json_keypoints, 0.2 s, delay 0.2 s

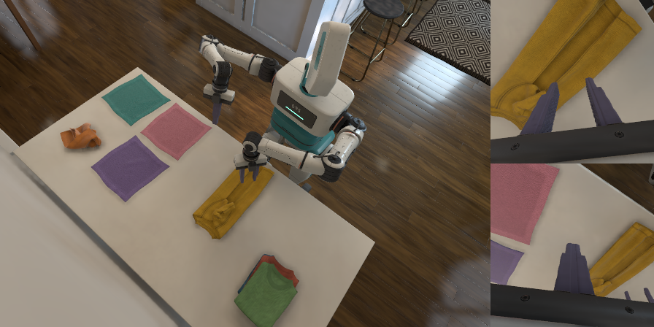R 389 -258 997, 29 14 -95, -42 91 0, 0. L 471 33 928, 8 11 -99, -83 56 0, 46. Base. Camera 970 332 2128, -40 -26 -88, -67 73 9
{"right": {"points": [353.6, -274.7, 1110.2, 393.1, -266.7, 996.7, 384.6, -248.6, 996.8]}, "left": {"points": [462.2, 19.6, 1047.4, 444.2, 51.2, 928.4, 498.6, 14.4, 928.5]}, "base": [0.0, 0.0, 0.000]}

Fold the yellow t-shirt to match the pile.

{"right": {"points": [356.3, -298.3, 1121.5, 399.9, -286.1, 1009.9, 390.3, -268.6, 1009.8]}, "left": {"points": [431.2, 17.7, 1037.5, 408.9, 41.1, 917.4, 468.6, 13.8, 919.0]}}
